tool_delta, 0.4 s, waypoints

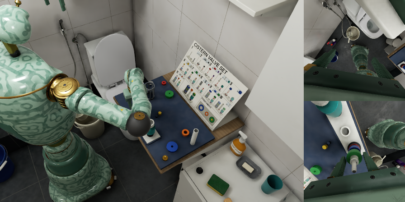R -74 1000 751, 0 100 0, -94 0 -34, 52. L -528 723 1227, 0 100 0, 87 0 -50, 110. Base. Camera 1115, 1 79 61, 100 -1 0

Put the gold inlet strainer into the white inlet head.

R502499484498500500506 L500500500500500500500 B500500500
